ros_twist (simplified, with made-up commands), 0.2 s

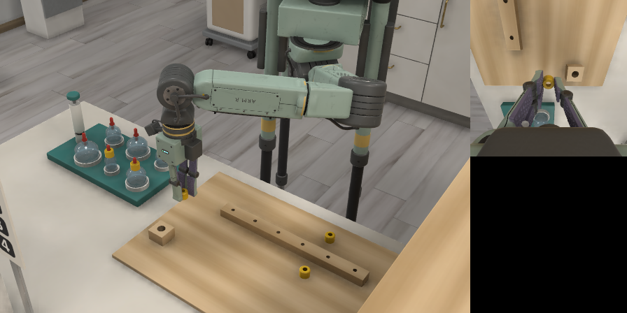R 673 -193 102, 1 0 -100, 94 -34 0, 19. Camera 1576 190 883, -78 -23 -58, -28 96 0

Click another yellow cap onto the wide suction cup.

twist: {linear: {x: -0.159, y: -0.164, z: 0.037}, angular: {x: 0.00, y: 0.00, z: 0.00}}
gripper: {position: 0.000}
